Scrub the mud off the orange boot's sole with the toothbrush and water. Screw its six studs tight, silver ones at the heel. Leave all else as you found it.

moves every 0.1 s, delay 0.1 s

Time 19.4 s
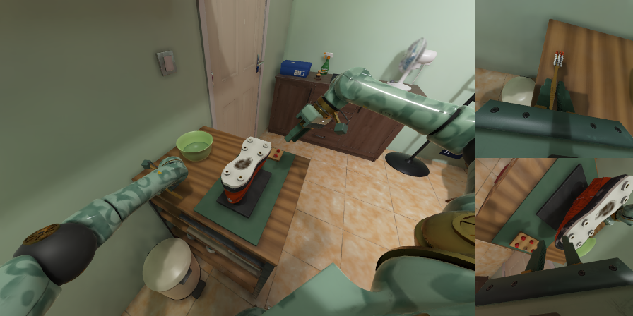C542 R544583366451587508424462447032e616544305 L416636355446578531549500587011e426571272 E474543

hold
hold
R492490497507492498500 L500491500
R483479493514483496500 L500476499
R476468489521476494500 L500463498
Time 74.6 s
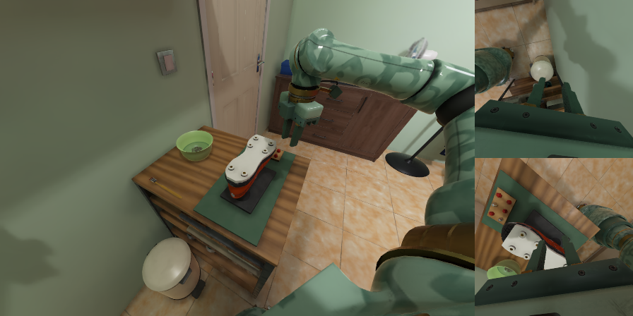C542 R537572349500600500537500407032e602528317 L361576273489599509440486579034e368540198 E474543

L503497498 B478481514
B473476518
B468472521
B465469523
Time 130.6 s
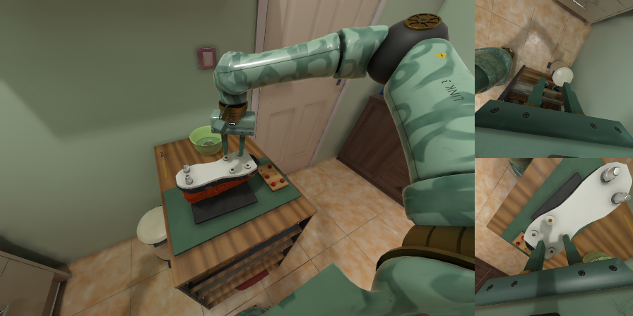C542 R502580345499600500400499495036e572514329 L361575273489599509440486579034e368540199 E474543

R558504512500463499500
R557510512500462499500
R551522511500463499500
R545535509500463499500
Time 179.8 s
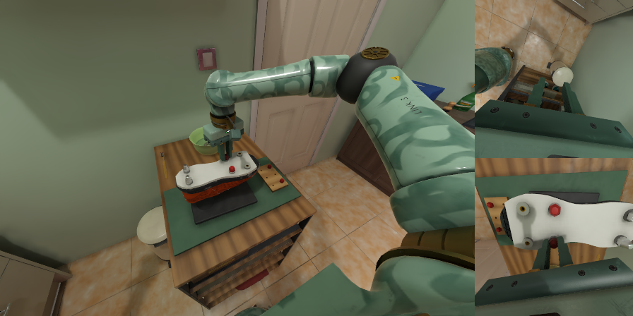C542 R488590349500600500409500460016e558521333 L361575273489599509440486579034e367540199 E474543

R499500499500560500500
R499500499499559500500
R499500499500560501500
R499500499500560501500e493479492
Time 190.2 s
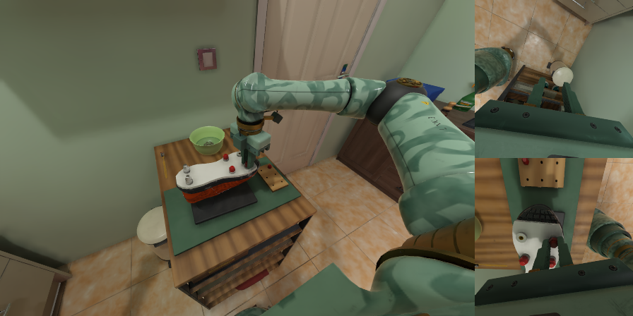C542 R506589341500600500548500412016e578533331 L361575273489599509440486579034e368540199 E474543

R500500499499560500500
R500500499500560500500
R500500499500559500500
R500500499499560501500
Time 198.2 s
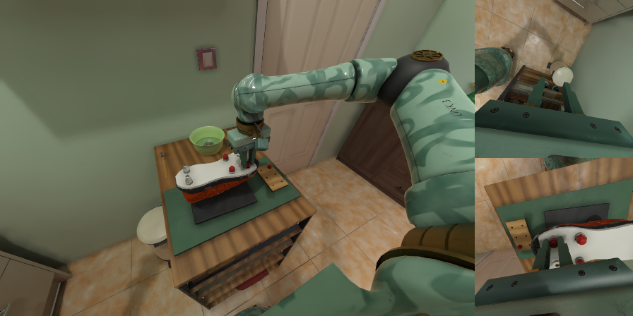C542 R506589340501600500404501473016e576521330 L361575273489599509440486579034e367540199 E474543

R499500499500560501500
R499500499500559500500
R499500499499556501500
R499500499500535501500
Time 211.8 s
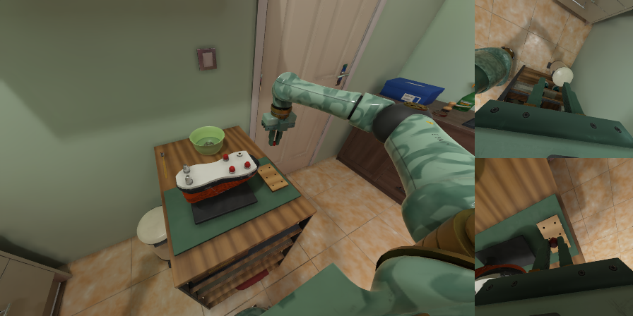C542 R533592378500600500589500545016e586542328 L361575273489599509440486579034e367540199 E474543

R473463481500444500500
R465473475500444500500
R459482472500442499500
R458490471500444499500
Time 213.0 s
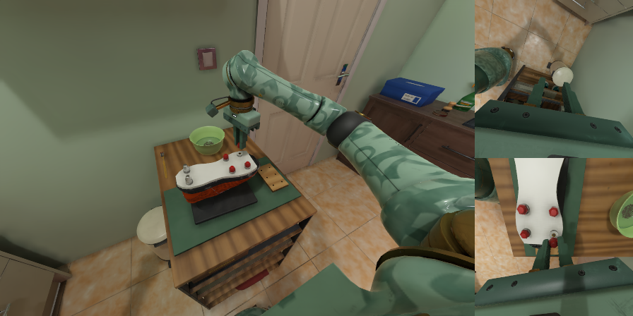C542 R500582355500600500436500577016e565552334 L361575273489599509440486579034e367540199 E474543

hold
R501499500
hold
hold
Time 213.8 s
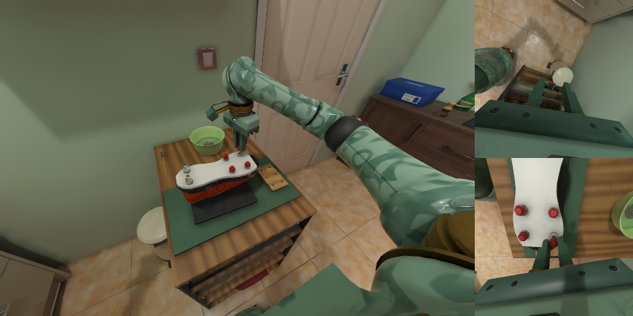C542 R500585355500600500437500577016e565555333 L361575273489599509440486579034e368540199 E474543

R500506500
R500506499
hold
R500501500500504500500
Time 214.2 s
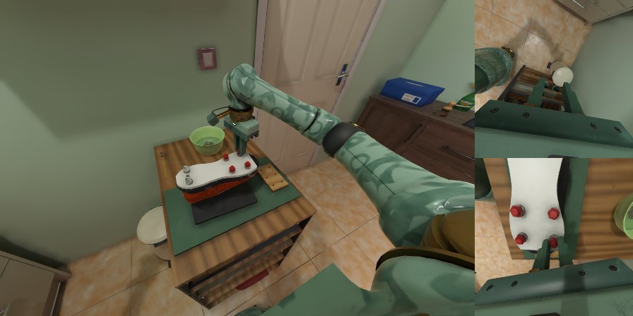C542 R500589355500600500437500577016e564559332 L361575273489599509440486579034e368540199 E474543

R500499500500525500500
R500499500500547500500e505489502
R500499500500557500500
R500499500500559500500
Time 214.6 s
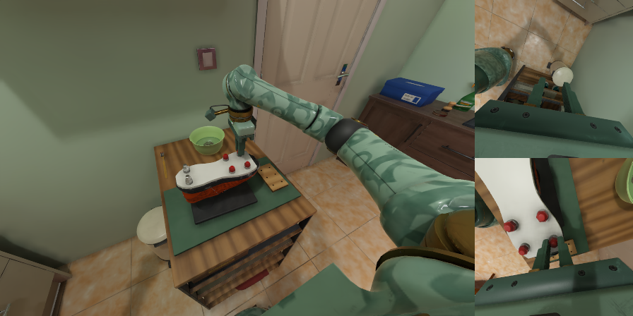C542 R500588355500600500479500598016e565556333 L361575273489599509440486579034e367540199 E474543

R500499500500560501500
R500499500500560501500
R500499500500561500500
R500499500500559500500
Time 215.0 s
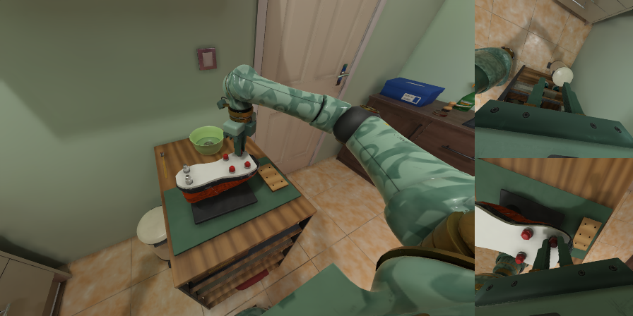C542 R500588355500600500572500570016e568547334 L361575273489599509440486579034e367540199 E474543

R500499500500559500500
R500499500499561500500
R500499500500560500500
R500499500500560500500
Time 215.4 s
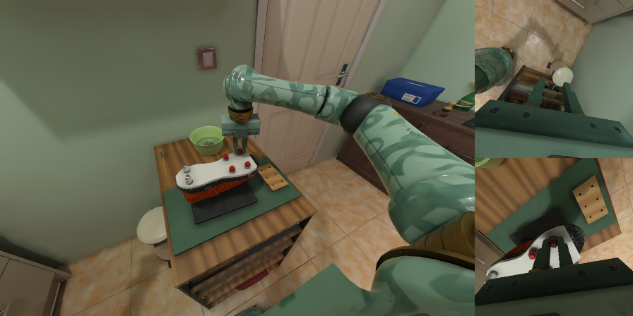C542 R500588355500600500599500488016e569540334 L361575273489599509440486579034e368540199 E474543

R500499500500560500500
R500499500500560500500
R501499500500560501500
R501499500500561501500
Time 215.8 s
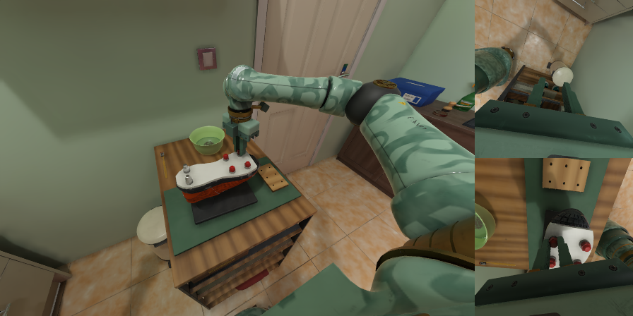C542 R500588355500600500552500415016e570534334 L361575273489599509440486579034e368540199 E474543

R501499500499560500500
R501499500499560500500
R500499500499560500500
R500499500499559500500
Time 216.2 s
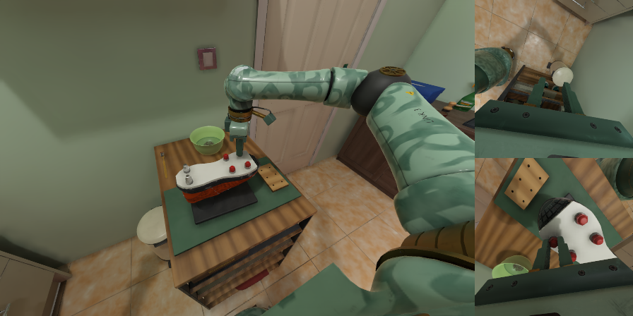C542 R500589355500600500466500406016e569528333 L361575273489599509440486579034e368540199 E474543

R500498499500560500500
R501497499500560500500
R500497499499560501500
R500496499499560501500
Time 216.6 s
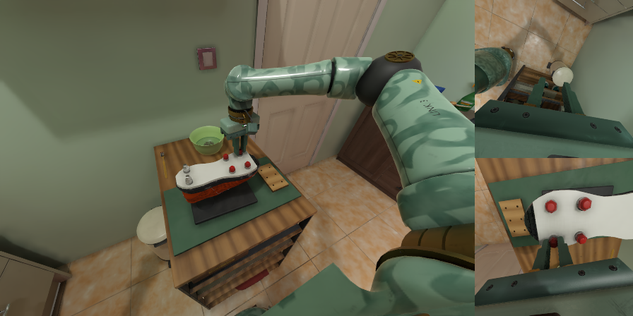C542 R500588355500600500410500457016e569524332 L361575273489599509440486579034e368540199 E474543

R500496499500560500500
R500495499500560500500
R500494499500560501500
R500494499500556501500
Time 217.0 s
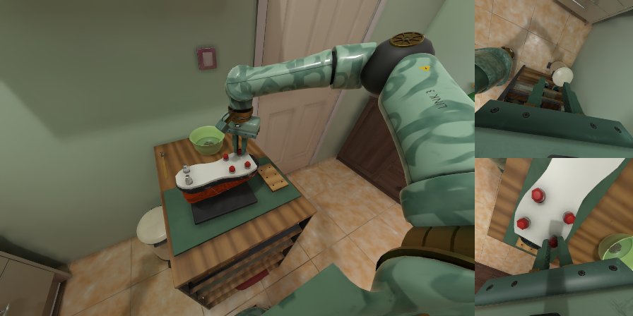C542 R500588355500600500416500554016e566515330 L361575273489599509440486579034e368540199 E474543

R500494499500535500500
R499494499500512500500
hold
hold
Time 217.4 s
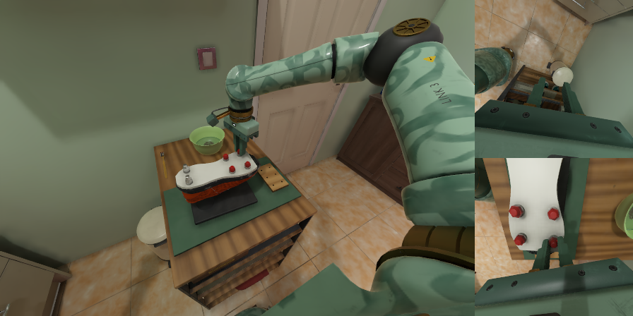C542 R500588355501600500437500578016e565513329 L361575273489599509440486579034e368540199 E474543

R500495499500500501510
R500496499
R500499499
R501502500500495499500
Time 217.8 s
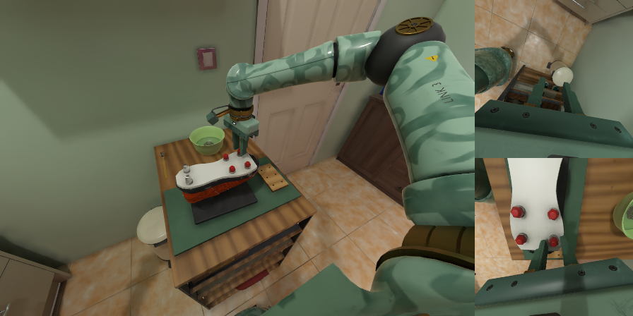C542 R500587355499600500437499578026e566513330 L361575273489599509440486579034e368540199 E474543

R501501500500475499500
R501500499500453500500
R501500499500442500500
R501501499500440500500
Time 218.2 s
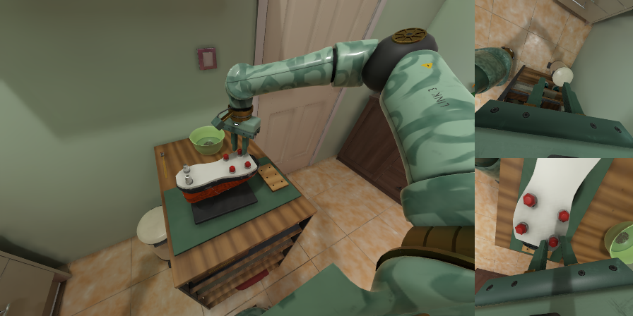C542 R500588355500600500404500529026e567518331 L361575273489599509440486579034e368540199 E474543

R500501500500441500500
R500500500501440500500
R501500499501439500500
R501500499500440500500e501511502
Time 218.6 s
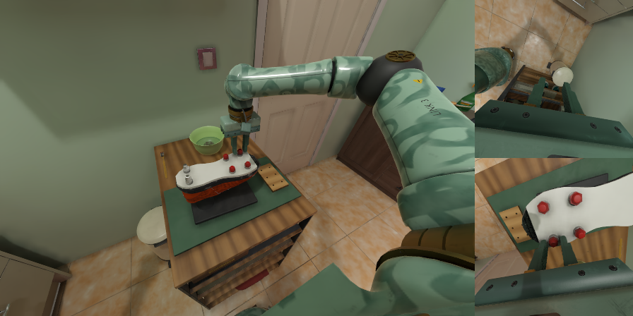C542 R500588355500600500417500444026e569525332 L361575273489599509440486579034e368540199 E474543

R500500500500439500500
R500499500501440500500
R501500499501441500500
R501500500501441500500
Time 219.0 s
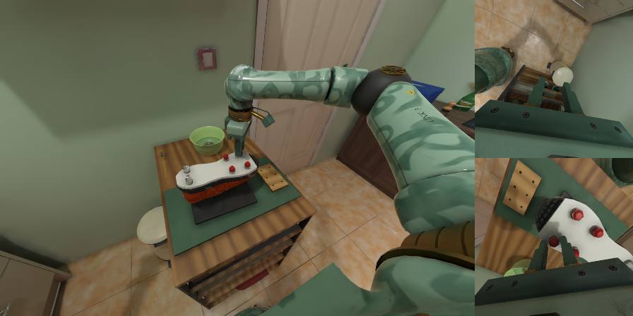C542 R500588355500600500492500400026e570531333 L361575273489599509440486579034e368540199 E474543

R500500500501440499500
R500500499501439499500
R500500499500440500500
R501500500500440500500
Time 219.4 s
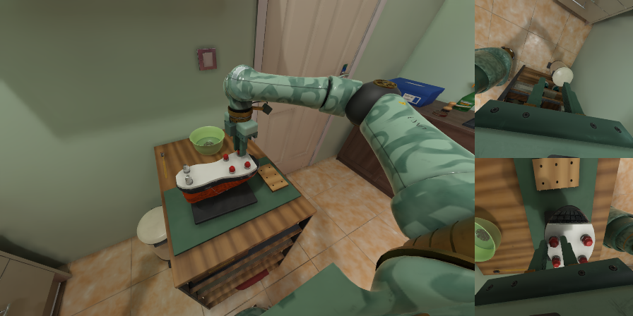C542 R500589355500600500565500424026e569536334 L361575273489599509440486579034e368540199 E474543

R501500500500440500500
R500500499501440500500
R500500499501440500500
R500500499500440500500
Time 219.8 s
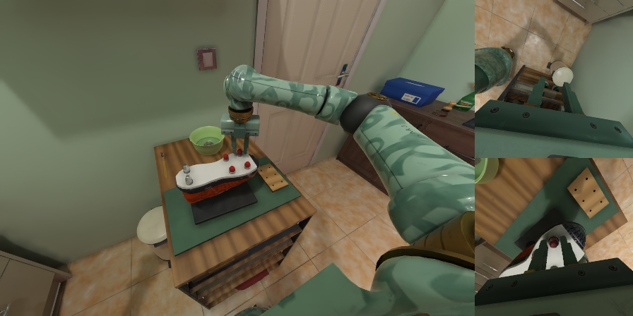C542 R500589355500600500599500515026e569544334 L361575273489599509440486579034e368540199 E474543

R500500500500440500500
R500500500501440500500
R500500500501440500500
R500499499500440500500
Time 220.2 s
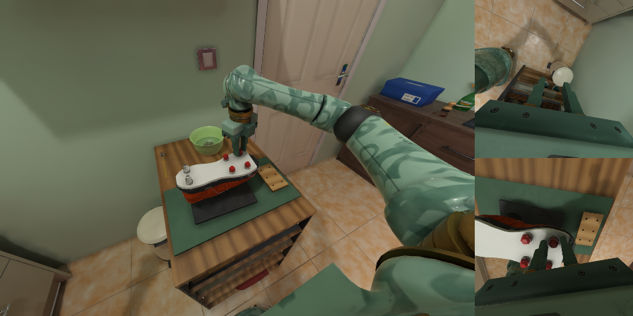C542 R500589355500600500559500580026e568548334 L361575273489599509440486579034e368540199 E474543

R501499499500440500500
R501500500501440500500
R500500500501441500500
R500500500500445499500e492517498
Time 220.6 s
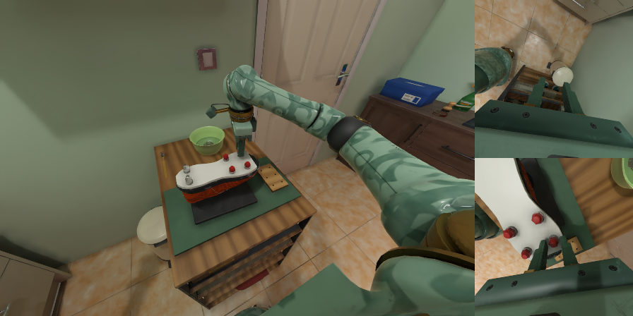C542 R500589355500600500475500597026e566555333 L361575273489599509440486579034e368540199 E474543

R500500499500464499500
R500500499500487500474
hold
hold
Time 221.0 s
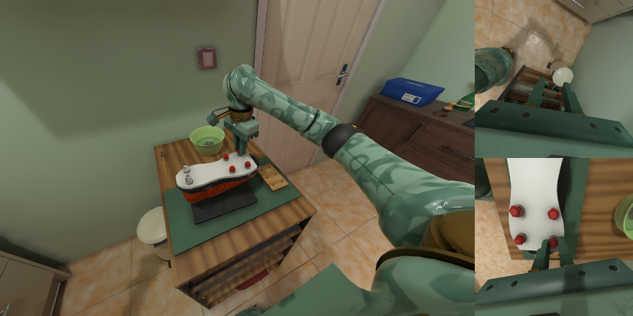C542 R500589355500600500436500577016e564559332 L361575273489599509440486579034e368540199 E474543

hold
hold
hold
R500500500500525500500
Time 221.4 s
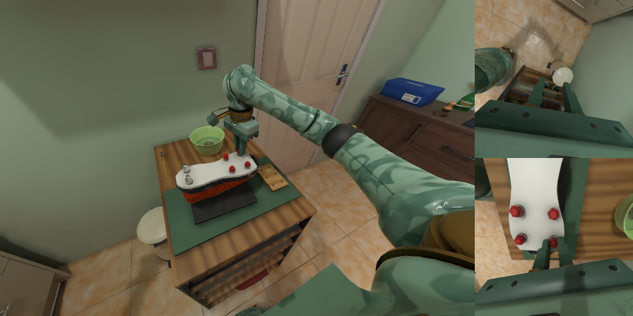C542 R500589355500600500436500577016e564559332 L361575273489599509440486579034e368540199 E474543

R500500500500550500500
R500500500500560500500
R500500500500560500500
R500500500500561500500
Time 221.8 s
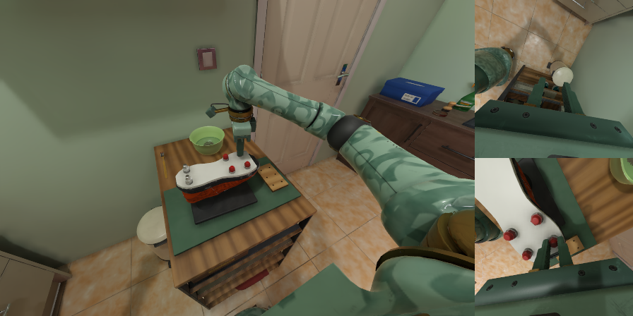C542 R500589355500600500501500600016e566554333 L361575273489599509440486579034e367540199 E474543

R500500500500560501500e504488501
R500500500500560501500
R500500500500560500500
R500500500500561500500
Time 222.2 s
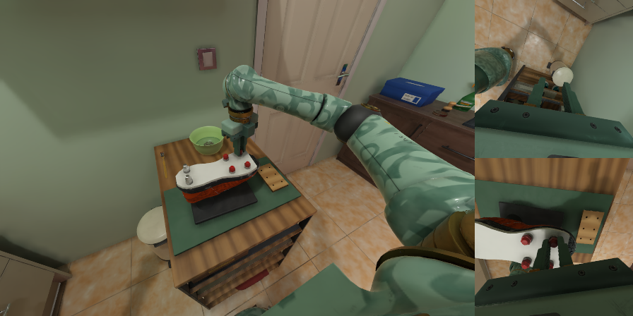C542 R500589355500600500585500552016e568546334 L361575273489599509440486579034e367540199 E474543

R500500500500560501500
R500500500500560501500
R500500500499560500500
R500500500499560500500
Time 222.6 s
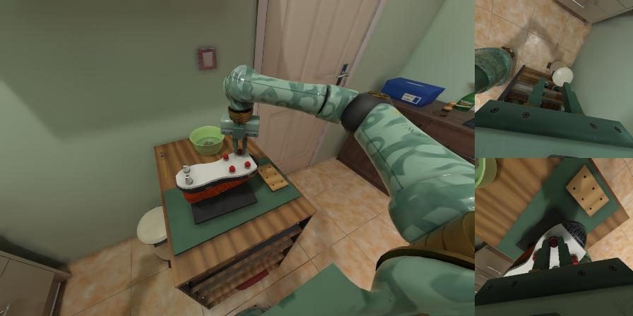C542 R500589355500600500597500477016e569541334 L361575273489599509440486579034e368540199 E474543

R500500500500560500500
R501500500500560500500
R501500500500561501500
R501500500499560500500
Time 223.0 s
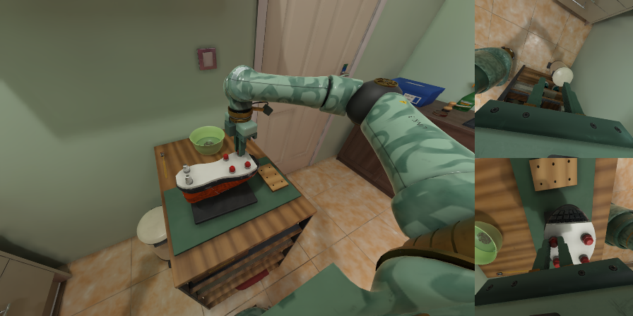C542 R500589355500600500543500410016e569535334 L361575273489599509440486579034e368540199 E474543

R501500500499560500500
R501500500500560500500
R501500500500561500500
R500500499499560500500
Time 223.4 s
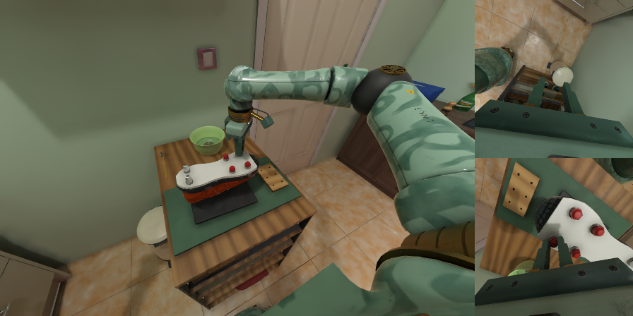C542 R500589355500600500456500410016e569529333 L361575273489599509440486579034e368540199 E474543

R500500499499560500500
R500500499500560500500
R500500499500559500500
R500500499499560501500
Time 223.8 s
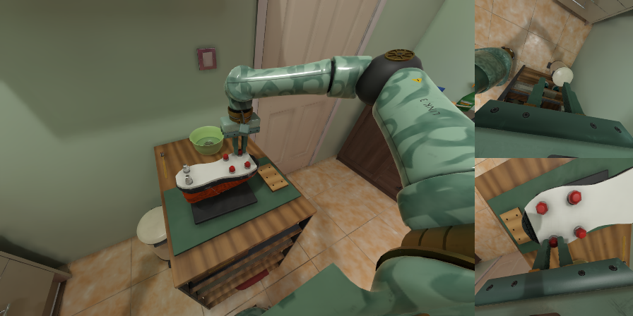C542 R500589355500600500401500489016e568521332 L361575273489599509440486579034e368540199 E474543

R500500499499560501500
R500500499499561500500
R500500499500556500500
R500500499500535500500
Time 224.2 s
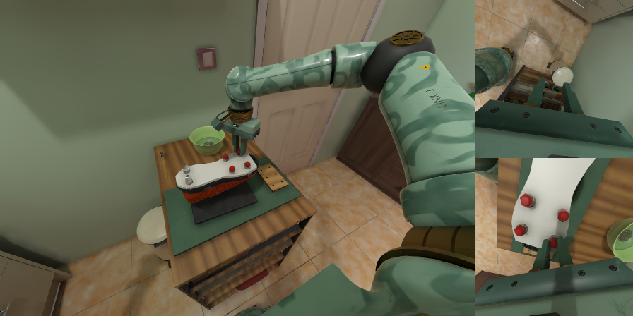C542 R500589355500600500422500563016e566517331 L361575273489599509440486579034e367540199 E474543

R500500499500513500510
hold
hold
hold
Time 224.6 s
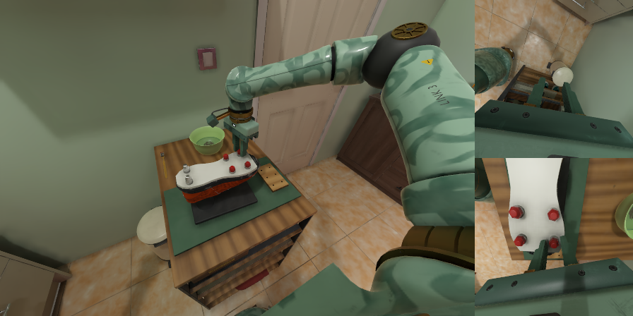C542 R500589355500600500437500578026e566514330 L361575273489599509440486579034e368540199 E474543

R500500500500475500500
R500500500500450500500e504511503
R501500500500441500500
R500499500500440500500
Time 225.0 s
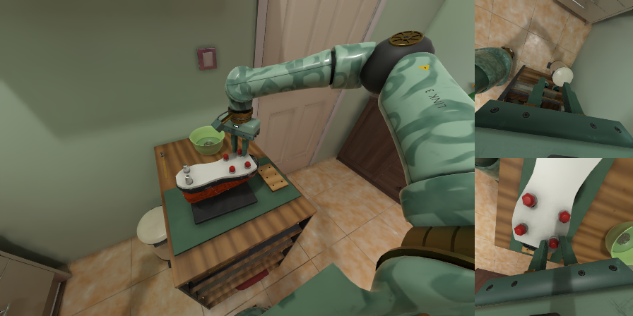C542 R500589355500600500408500540026e566517331 L361575273489599509440486579034e368540199 E474543

R500500500500440500500
R500500500501440500500
R501500500501440500500
R501499499500440500500
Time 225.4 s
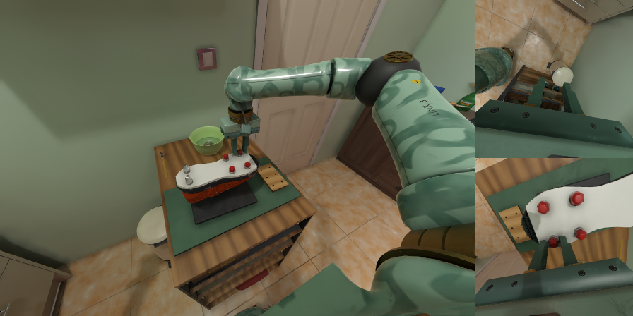C542 R500589355500600500417500444026e569525333 L361575273489599509440486579034e368540199 E474543

R500499499500440500500
R500500500501440500500
R500500500501440500500
R501500499500440500500
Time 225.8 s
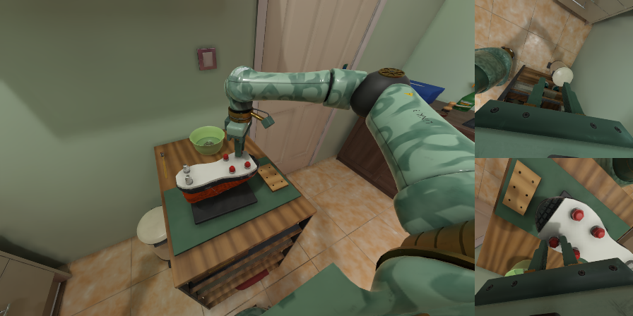C542 R500589355500600500492500400026e570532333 L361575273489599509440486579034e368540199 E474543

R501500499500440499500
R500499500501440500500
R500499500501440500500
R500500500501440500500
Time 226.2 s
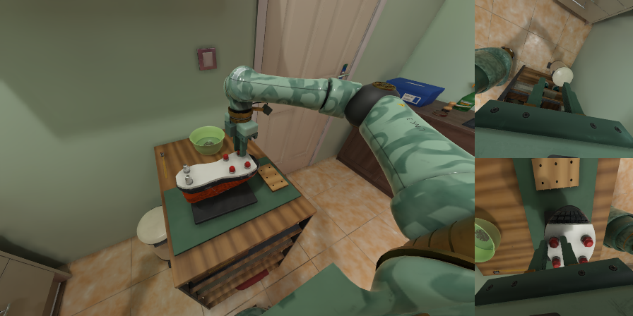C542 R500589355500600500573500431026e570538334 L361575273489599509440486579034e368540199 E474543

R500500499500439500500
R500500499500439500500
R500500500501440500500
R500499500501440500500
